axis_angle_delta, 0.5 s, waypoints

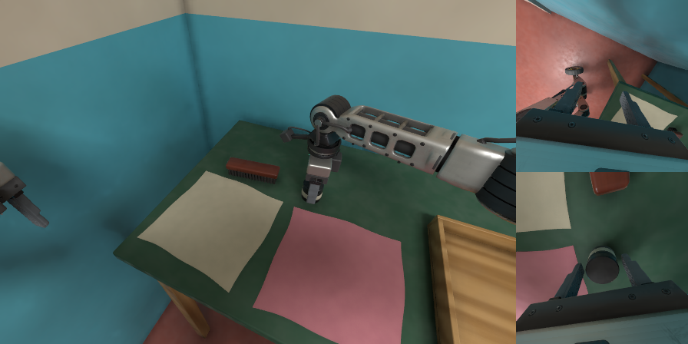R 526 -138 36, 0 0 -100, 96 -26 0, 69. L 301 369 157, 0 0 -100, 97 -26 0, 69. Base. Camera 122 0 476, 72 0 -69, 1 -100 0

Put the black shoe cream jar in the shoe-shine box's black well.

right position: 0.0 0.0 0.0; rotation: 0.41 -0.90 0.16 0.1; gripper: 4.2
base: 0.0 0.0 0.0
